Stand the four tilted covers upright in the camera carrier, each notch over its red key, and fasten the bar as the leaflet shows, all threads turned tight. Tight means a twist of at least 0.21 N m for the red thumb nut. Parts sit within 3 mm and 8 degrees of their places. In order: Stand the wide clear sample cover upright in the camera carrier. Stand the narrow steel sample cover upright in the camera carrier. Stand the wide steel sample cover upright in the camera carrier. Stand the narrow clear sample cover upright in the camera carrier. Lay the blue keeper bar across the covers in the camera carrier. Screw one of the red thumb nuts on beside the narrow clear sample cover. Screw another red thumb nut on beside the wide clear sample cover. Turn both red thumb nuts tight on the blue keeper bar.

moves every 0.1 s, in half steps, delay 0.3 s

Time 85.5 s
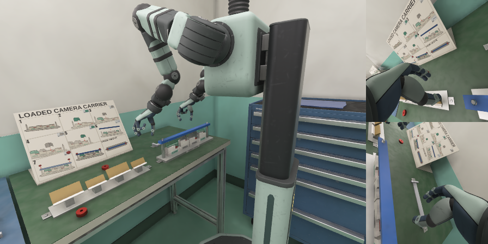C515 R495562499500600500400500510047t513510605i520569606m506569605r492534555e562463533 L451561439500600500600500491046t513490605i520432606m505432605r492466555e467452428

hold
hold
hold
hold
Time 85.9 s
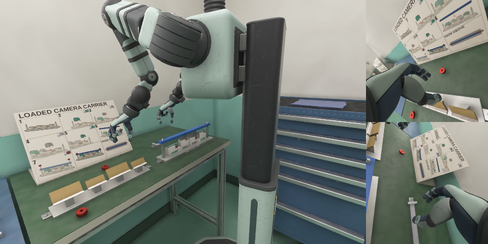C515 R474562489500600501400500501047t513510605i520569606m506569605r492534555e535463529 L434561425500600501600500499046t513490605i520432606m505432605r492466555e450451416

hold
hold
hold
hold
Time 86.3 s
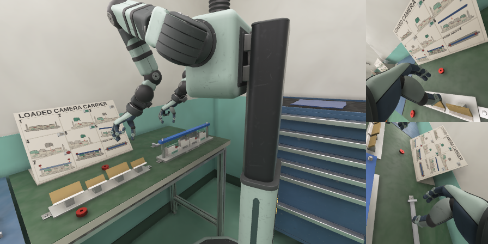C515 R476562491499600500400499501047t513510605i520569606m506569605r492534555e535463529 L437561427499600500600501499046t513490605i520432606m505432605r492466555e450452416

hold
R503498499
R494500494 L499502491
R478506478500498500500 L494508475500494500500
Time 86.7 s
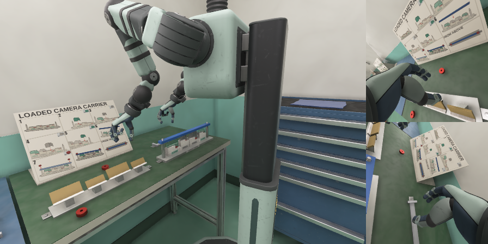C515 R475562491500600500400500501047t513510605i520569606m506569605r492534555e534463529 L436561427500600501600500499046t513490605i520432606m505432605r492466555e450452415

R463514460500494500500 L489512456500490500500
R444520445500492500500 L486516442500488500500
R433524435500490500500 L483520431500486500500
R429526430500490500500 L484522423500484500500
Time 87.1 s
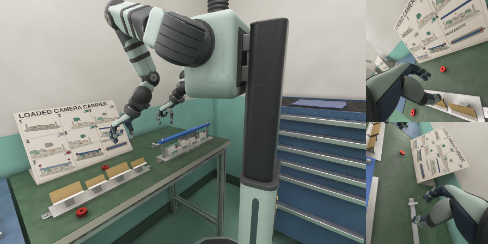C515 R472563488500600500400500500047t513510605i520569606m506569605r492534555e531464528 L435562424500600500600500502046t513490605i520432606m505432605r492466555e449452415

R429526428500490500500e412528447 L484522421500482500500
R429526428500490500500e422530444 L483520420500482500500
R431526430500490500500e431534443 L483518420500482500500
R431526430500490500500 L483512418500482500500
